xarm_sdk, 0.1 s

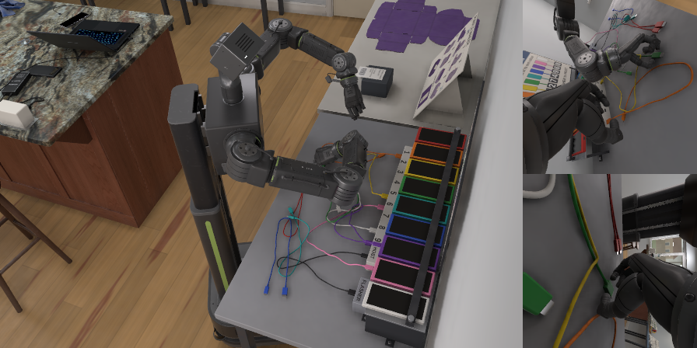R 328 88 1, -11 55 -83, -98 -19 0, 16, tips 14 19 91, 14 59 91, 5 37 62, -8 34 55, -18 33 50. L 473 181 141, 34 -6 -94, 18 98 0, 15, tips 14 -20 91, 14 -59 92, 6 -37 62, -8 -34 56, -17 -33 50. Base. Camera 199 -1282 1370, -5 70 -71, 99 -4 -11
right.set_servo_cartesian([328.4, 87.9, 0.9, 179.8, 33.9, -79.0])
right.set_gripper_position(168)
right.move_thumb(13.7, 19.5, 90.7)
right.move_index(14.1, 59.2, 91.4)
right.move_middle(5.2, 36.9, 62.0)
right.move_ring(-8.2, 34.0, 55.1)
right.move_little(-17.9, 33.1, 50.4)
left.set_servo_cartesian([472.8, 181.4, 140.8, -179.9, 20.4, 169.9])
left.set_gripper_position(161)
left.move_thumb(14.1, -19.8, 90.7)
left.move_index(14.0, -58.8, 91.5)
left.move_middle(5.5, -36.5, 61.9)
left.move_ring(-8.0, -33.6, 55.5)
left.move_little(-17.4, -32.9, 50.1)
base.move(0.0, 0.0, 0.0)

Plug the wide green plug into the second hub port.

right.set_servo_cartesian([328.5, 88.0, 0.5, 179.8, 33.9, -79.1])
right.set_gripper_position(120)
right.move_thumb(14.2, 23.5, 90.7)
right.move_index(14.6, 55.2, 91.4)
right.move_middle(5.2, 36.9, 61.4)
right.move_ring(-8.3, 34.2, 55.0)
right.move_little(-17.8, 33.2, 50.5)
left.set_servo_cartesian([473.0, 181.5, 140.8, -179.9, 20.4, 169.9])
left.set_gripper_position(159)
left.move_thumb(14.0, -20.0, 90.7)
left.move_index(13.7, -59.2, 91.4)
left.move_middle(5.6, -36.5, 62.0)
left.move_ring(-8.1, -33.7, 54.9)
left.move_little(-17.7, -32.9, 49.6)
